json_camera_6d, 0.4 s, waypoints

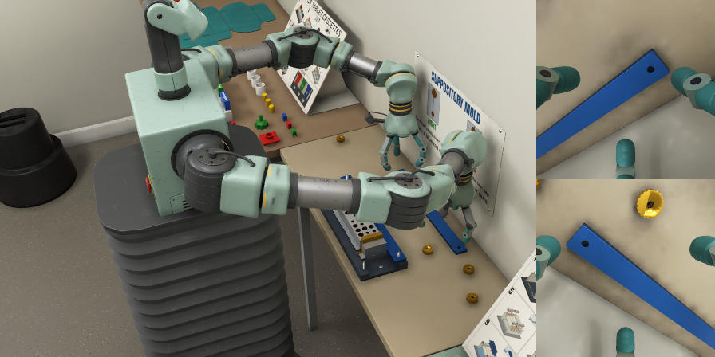R 440 105 1581, 3 72 69, -52 -58 63, 110, tips 0 -63 147, 54 31 147, -54 31 147. L 371 -53 1802, 11 86 50, -6 -50 86, 80, tips 0 48 147, 42 -24 147, -42 -24 147. Base. Camera 1164, -10 -79 -61
{"right": {"position": [0.440, 0.105, 1.581], "rotation": [-0.855, 0.380, -0.353, -0.517, -0.579, 0.630], "gripper": 0.110, "thumb": [0.000, -0.063, 0.147], "index": [0.054, 0.031, 0.147], "middle": [-0.054, 0.031, 0.147]}, "left": {"position": [0.371, -0.053, 1.802], "rotation": [-0.992, 0.125, 0.004, -0.060, -0.499, 0.865], "gripper": 0.080, "thumb": [0.000, 0.048, 0.147], "index": [0.042, -0.024, 0.147], "middle": [-0.042, -0.024, 0.147]}, "base": [0.000, 0.000, 0.000]}

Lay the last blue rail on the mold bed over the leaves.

{"right": {"position": [0.442, 0.106, 1.583], "rotation": [-0.853, 0.382, -0.356, -0.521, -0.580, 0.626], "gripper": 0.110, "thumb": [0.000, -0.063, 0.147], "index": [0.054, 0.032, 0.147], "middle": [-0.055, 0.031, 0.147]}, "left": {"position": [0.371, -0.053, 1.803], "rotation": [-0.992, 0.125, 0.003, -0.060, -0.499, 0.865], "gripper": 0.080, "thumb": [0.000, 0.048, 0.147], "index": [0.042, -0.024, 0.147], "middle": [-0.041, -0.024, 0.147]}, "base": [0.000, 0.000, 0.000]}
